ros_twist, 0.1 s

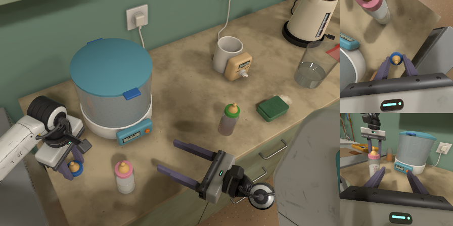R 398 241 91, 28 94 -18, 96 -28 0, 80. L 317 498 49, 0 0 -100, -99 14 0, 45. Camera 15 193 809, 59 9 -80, 23 -97 6

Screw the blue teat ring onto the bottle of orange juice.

right_twist: {linear: {x: 0.000, y: 0.000, z: 0.000}, angular: {x: 0.00, y: 0.00, z: 0.00}}
right_gripper: {position: 0.080}
left_twist: {linear: {x: 0.078, y: 0.052, z: 0.226}, angular: {x: 0.00, y: -0.01, z: 0.66}}
left_gripper: {position: 0.035}
